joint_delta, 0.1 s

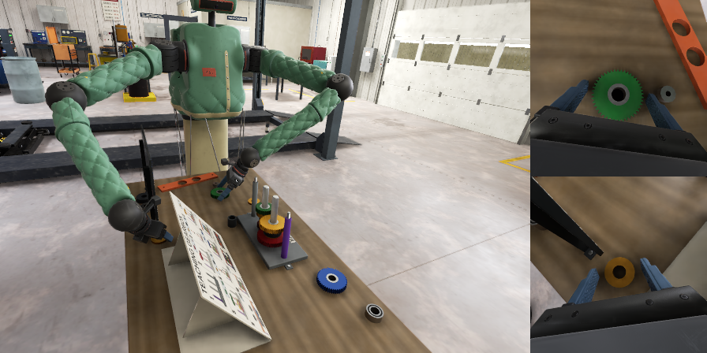R joints 74 47 -104 69 -58 83 -129, 776 -393 772, -48 38 -79, 62 78 0, 74. L joints 85 23 -127 111 -94 19 -24, 544 -107 773, -17 -59 -79, -96 27 0, 102. Torso joints 751. Base. Camera 1626 -422 1395, -81 40 -43, 41 91 6

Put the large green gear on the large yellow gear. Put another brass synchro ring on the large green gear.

R500498499497499503502465 L499501499500494497501465 B500500500
